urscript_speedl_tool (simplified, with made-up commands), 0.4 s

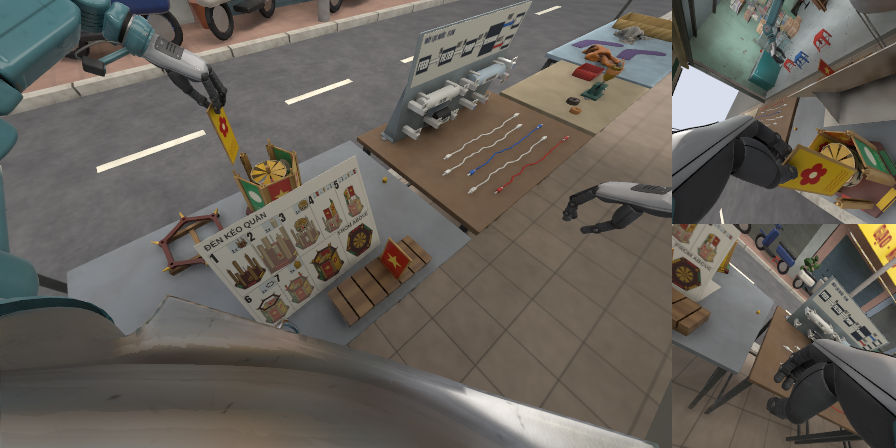R 540 409 281, 1 100 3, -36 -2 93, 21, tips 15 29 124, 24 65 125, 6 65 125. L -288 280 522, 5 97 24, -100 5 2, 1, tips 15 -40 124, 24 -55 126, 7 -56 125. Base. Head 15 56. Camera 646, 0 83 56, 100 0 0

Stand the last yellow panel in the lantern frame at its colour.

right: speedl(in_tool([0.000, 0.000, 0.000, 0.00, 0.00, 0.00]), a=5)
right: rq_move(196)
right: set_thumb([0.000, 0.000, 0.000])
right: set_index([0.000, 0.000, 0.000])
right: set_middle([0.000, 0.000, 0.000])
left: speedl(in_tool([-0.013, 0.015, 0.014, -0.02, 0.00, -0.08]), a=5)
left: rq_move(255)
left: set_thumb([0.000, 0.000, 0.000])
left: set_index([0.000, 0.000, 0.000])
left: set_middle([0.000, 0.000, 0.000])
set_base([0.000, 0.000, 0.000])
set_head([0.00, 0.00])
